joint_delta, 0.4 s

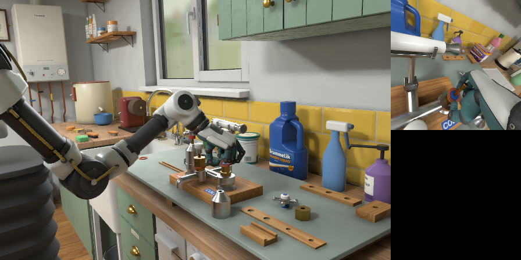R joints 30 -5 90 -28 -86 51, 579 -265 140, 19 10 -98, 61 -79 4, 18, tips 15 23 107, 17 68 108, 6 45 63, -10 43 56, -22 42 51. Torso joints 455. Base. Camera -80 -934 416, 63 76 -18, 77 -64 -4

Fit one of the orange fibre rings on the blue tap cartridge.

R492502497502510505485t500505498i501493497m500500500r500500500l500500500 B500500500
